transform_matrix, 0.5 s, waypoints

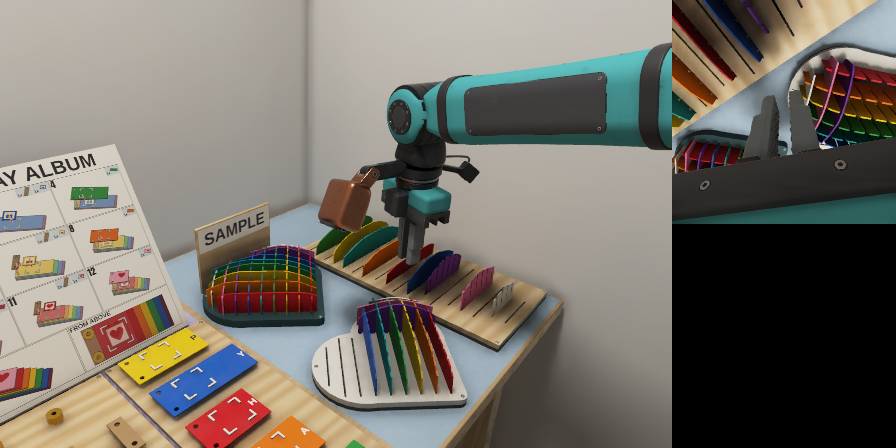R 581 299 98, 0 0 -100, -89 -45 0, 12. Base. Camera -108 450 482, 90 -4 -44, -3 -100 3
matrix: 0.451 -0.893 0.002 0.581 -0.893 -0.451 -0.001 0.299 0.002 -0.002 -1.000 0.098; gripper: 0.012
base: 0.000 0.000 0.000

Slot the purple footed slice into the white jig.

matrix: 0.728 -0.686 0.001 0.645 -0.686 -0.728 -0.008 0.227 0.006 0.005 -1.000 0.087
